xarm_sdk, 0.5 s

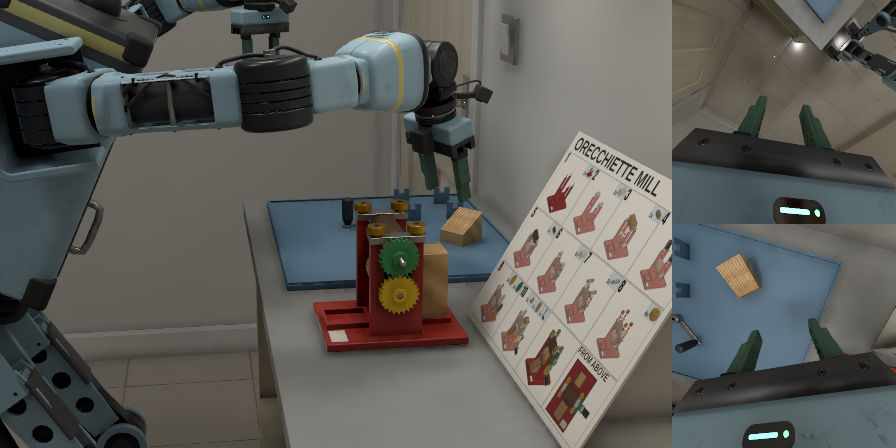R 646 -170 137, 21 16 -96, 48 -88 -4, 65. L 384 401 254, 0 1 -100, -89 -45 -1, 47. Base. Camera 279 -1715 543, 12 95 -28, 99 -12 -1
right.set_servo_cartesian([646.2, -170.0, 137.5, -177.4, -15.0, 27.9])
right.set_gripper_position(505)
left.set_servo_cartesian([384.1, 401.1, 253.6, -179.7, 0.2, -63.4])
left.set_gripper_position(362)
base.move(0.0, 0.0, 0.0)

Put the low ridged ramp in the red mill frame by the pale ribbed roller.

right.set_servo_cartesian([680.4, -71.8, 97.6, -180.7, -21.6, 39.6])
left.set_servo_cartesian([383.9, 401.1, 253.5, -179.7, 0.1, -63.4])
